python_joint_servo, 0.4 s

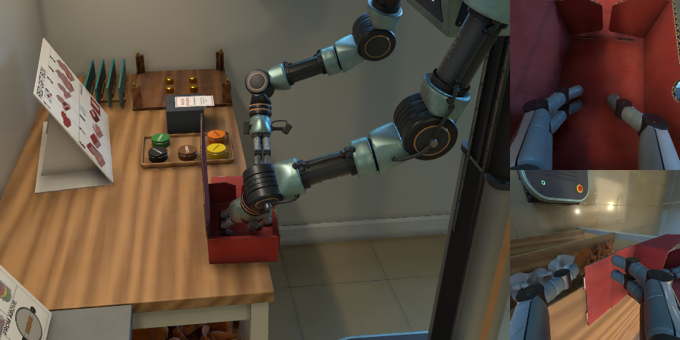R joints 2 16 67 57 -75 -109, 404 -221 17, 6 62 -78, -2 78 62, 45, tips 0 -31 146, 12 31 147, -12 30 147. L joints 10 -8 62 30 -65 -9, 474 29 23, 14 -58 -80, -99 -7 -12, 33, tips 0 26 146, 12 -25 147, -12 -25 147. Torso joints 915. Base. Camera 554 1179 834, -8 -86 -50, -100 10 0
right.servo_j([0.033, 0.275, 1.164, 0.993, -1.309, -1.903])
right.gripper.move(0.045)
right.move_thumb(0.000, -0.031, 0.146)
right.move_index(0.012, 0.031, 0.147)
right.move_middle(-0.012, 0.030, 0.147)
left.servo_j([0.167, -0.147, 1.082, 0.524, -1.134, -0.154])
left.gripper.move(0.033)
left.move_thumb(0.000, 0.026, 0.146)
left.move_index(0.012, -0.025, 0.147)
left.move_middle(-0.012, -0.025, 0.147)
torso.move(0.915)
base.move(0.000, 0.000, 0.000)

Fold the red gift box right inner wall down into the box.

right.servo_j([-0.002, 0.245, 1.304, 0.940, -1.354, -1.800])
left.servo_j([0.170, -0.145, 1.047, 0.524, -1.097, -0.172])
left.gripper.move(0.034)
left.move_thumb(0.000, 0.027, 0.147)
torso.move(0.914)
